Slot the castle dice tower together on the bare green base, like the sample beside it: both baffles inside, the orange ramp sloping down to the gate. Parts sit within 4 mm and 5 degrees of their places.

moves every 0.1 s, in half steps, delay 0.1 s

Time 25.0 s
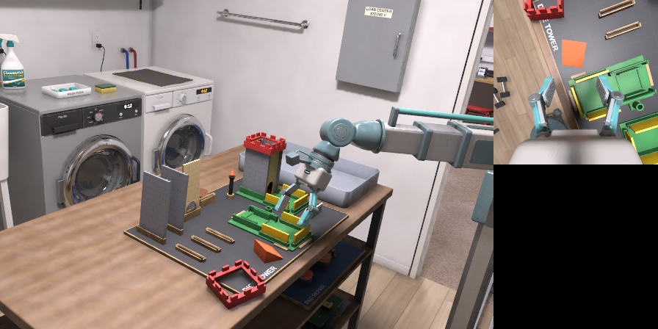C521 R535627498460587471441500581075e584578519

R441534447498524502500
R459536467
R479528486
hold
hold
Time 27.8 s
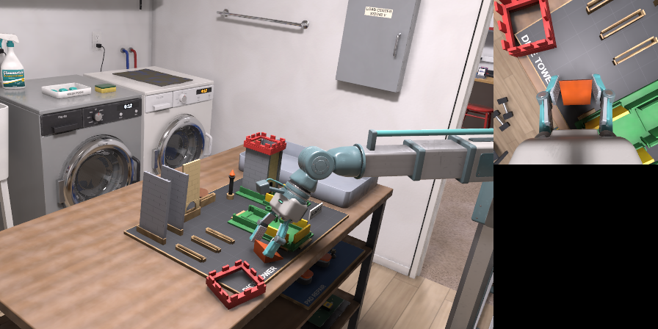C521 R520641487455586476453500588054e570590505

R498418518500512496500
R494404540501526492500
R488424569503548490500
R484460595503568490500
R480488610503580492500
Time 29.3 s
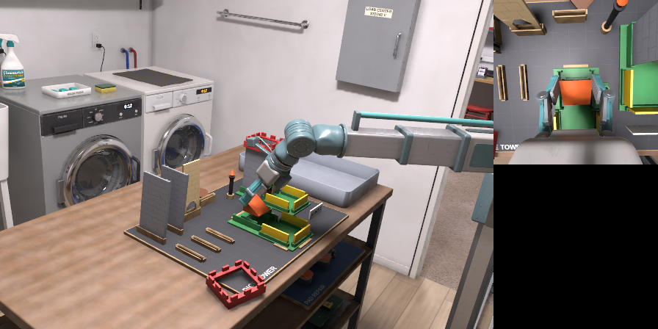C521 R513632531458586529557500582054e561583517

hold
hold
R500506498
R500512498
R500518498
R500516498
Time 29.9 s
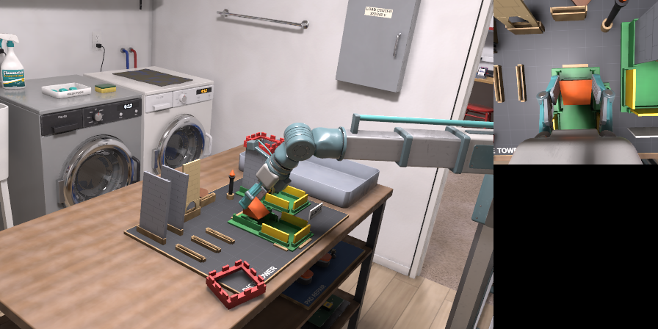C521 R513634531458586529557500582054e561584517

R500512500
hold
R500502500
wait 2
R500506500
R500514500
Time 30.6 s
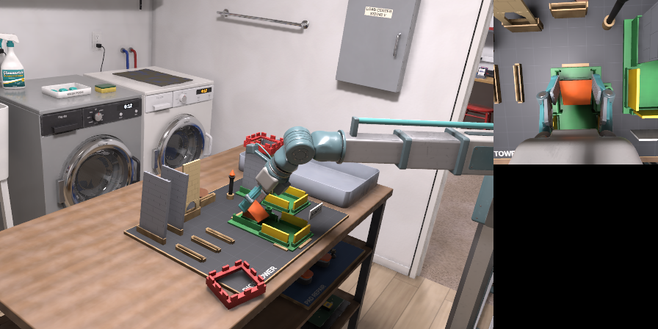C521 R513636531458586529557500582054e561586517

R500518500
R500518500
R500512500
hold
hold
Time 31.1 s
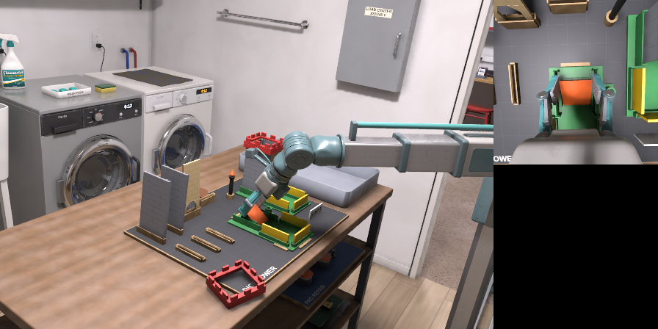C521 R513639531458586529557500582054e561589517

hold
hold
R500502500500500500512
hold
hold
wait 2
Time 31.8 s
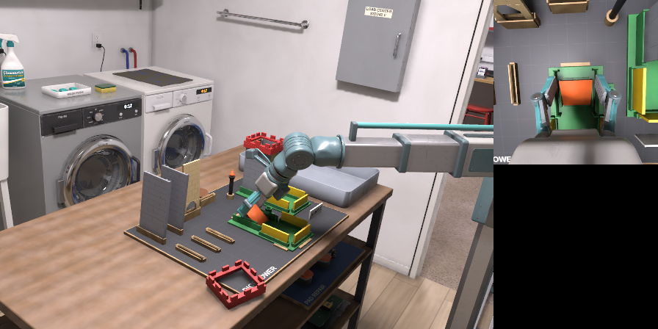C521 R513639531458586529557500582066e562589517

hold
R509482495
R513466495500502500491
R506450517500508500500
R491448549500518500479
R471462585500526500500
R454476606500530500478
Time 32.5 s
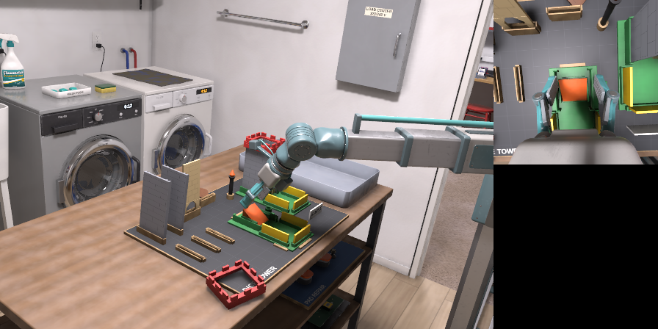C521 R514633533460586531561500580058e562583518

R450492607500528500500
R451500597500524500500
R464510577502518500500
R474516552502512500500
R485514529
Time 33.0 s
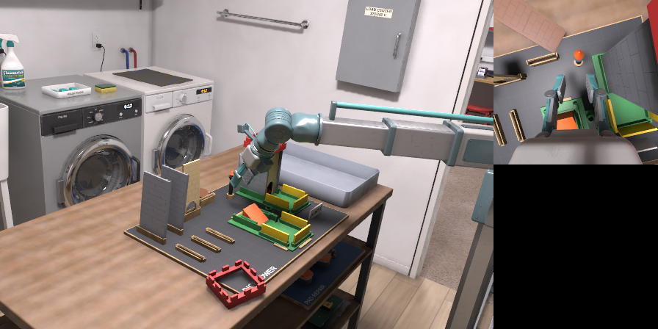C521 R504630554466586538575500567036e548581532

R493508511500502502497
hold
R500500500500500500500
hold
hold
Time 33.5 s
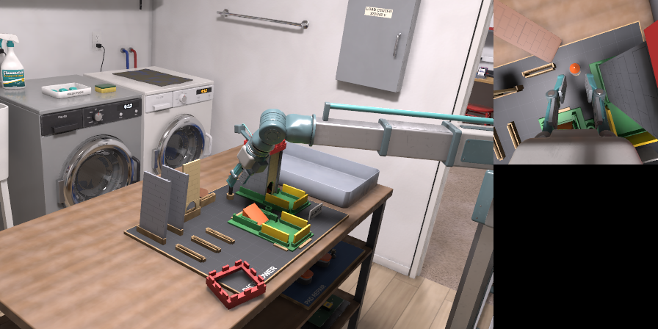C521 R502632558467586539576500564033e546583535

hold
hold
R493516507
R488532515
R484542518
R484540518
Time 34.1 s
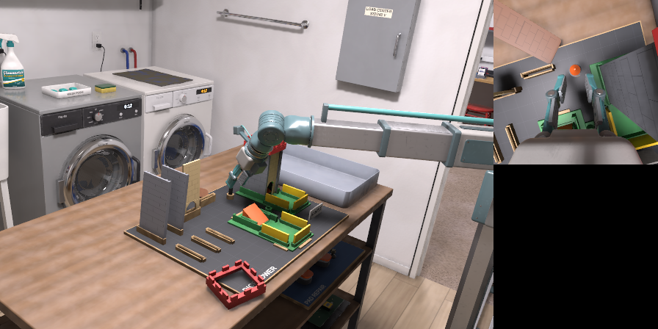C521 R501634559467586539576500564033e545585536

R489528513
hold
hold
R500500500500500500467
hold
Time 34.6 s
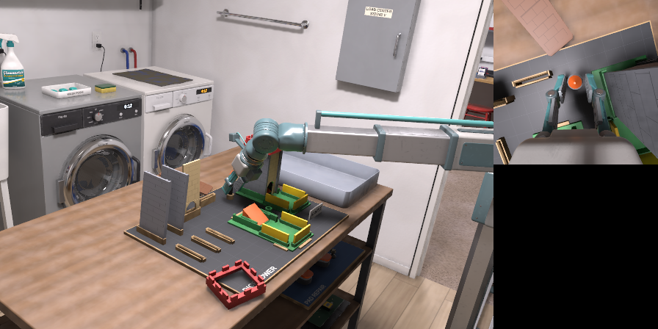C521 R499640561467586539576500564033e543589538

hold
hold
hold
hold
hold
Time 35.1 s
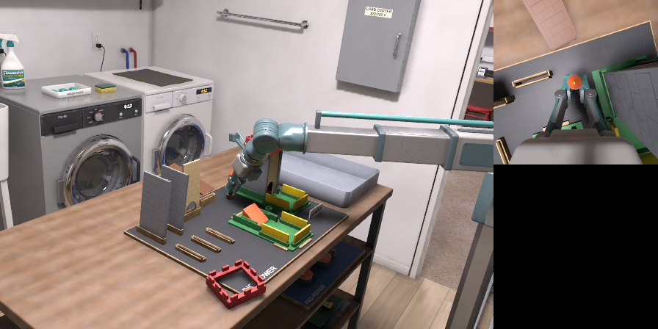C521 R499640561467586539576500564011e543589538

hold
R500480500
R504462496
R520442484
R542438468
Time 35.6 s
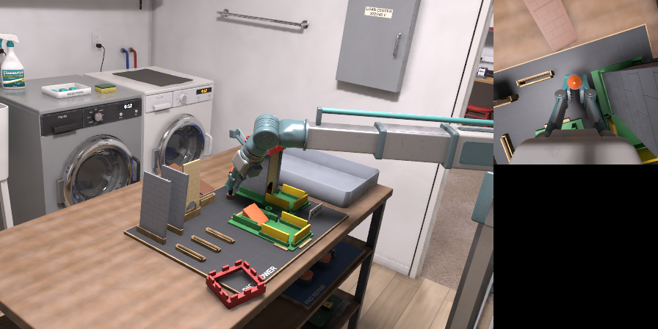C521 R500636561467586539576500564010e543587538

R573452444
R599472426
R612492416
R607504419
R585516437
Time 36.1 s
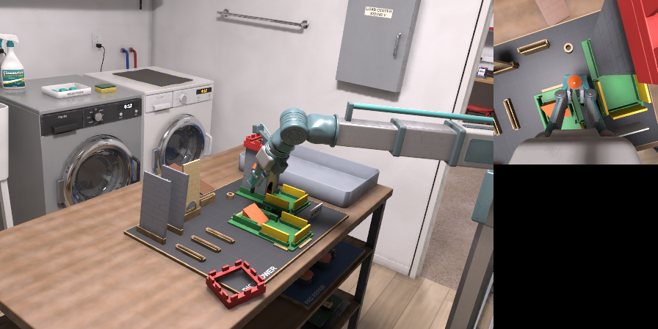C521 R517628548467586539576500565010e559579528

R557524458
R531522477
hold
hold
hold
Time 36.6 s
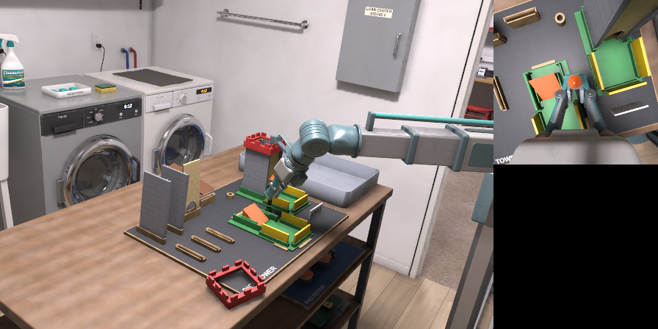C521 R527632540467586539577500564010e571582520

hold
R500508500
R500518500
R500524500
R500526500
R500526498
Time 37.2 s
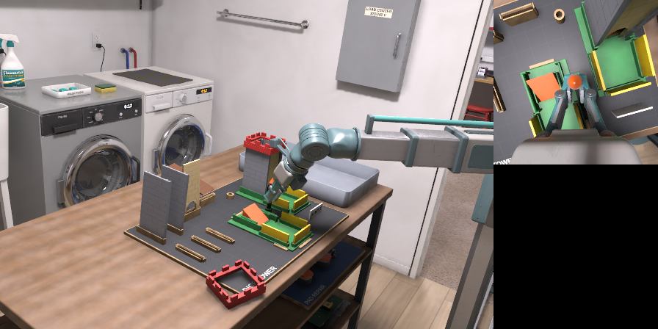C521 R527635540467586539576500564010e571584520

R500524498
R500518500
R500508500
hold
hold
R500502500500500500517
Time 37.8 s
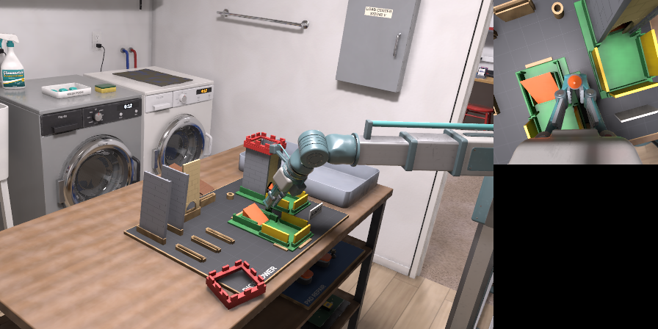C521 R527638540467586539576500564010e571588520

hold
hold
R500500500
hold
hold
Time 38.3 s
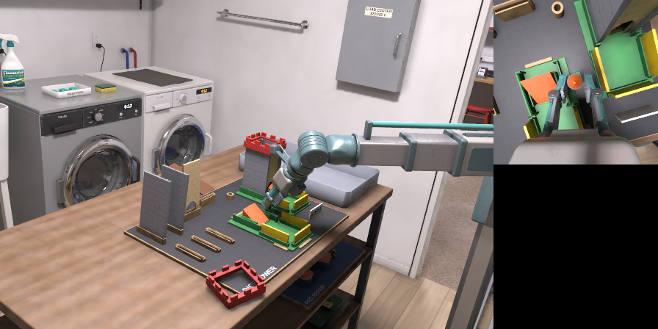C521 R527638540467586539576500564028e571588520

hold
hold
R509478491
R516452480
R523414470
